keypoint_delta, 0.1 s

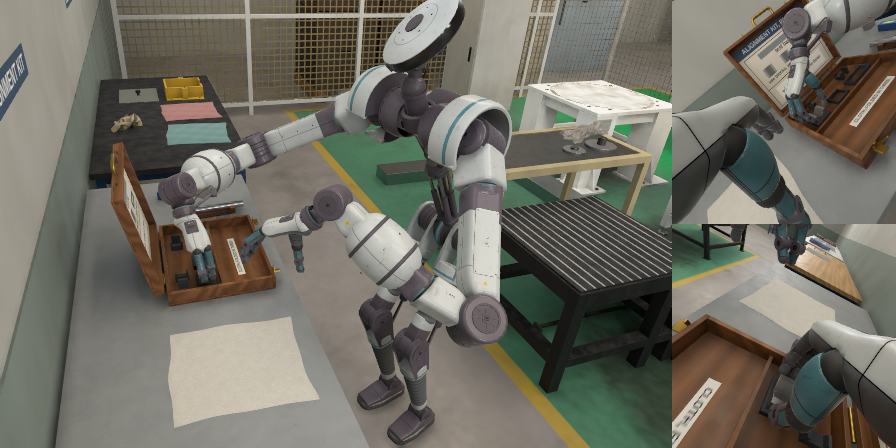R -343 892 1274, 14 99 5, 34 0 -94, 48, tips 21 23 153, 29 91 155, 6 92 155. L -132 775 1156, -17 98 1, 98 17 -8, 119, tips 22 14 152, 30 -130 154, 6 -130 154. Base. Camera 950, 2 49 87, 100 -4 0

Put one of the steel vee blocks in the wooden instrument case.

R493459513505500503498500491t500497500i500503500m500504500 L500499500501501500501500500 B500500500
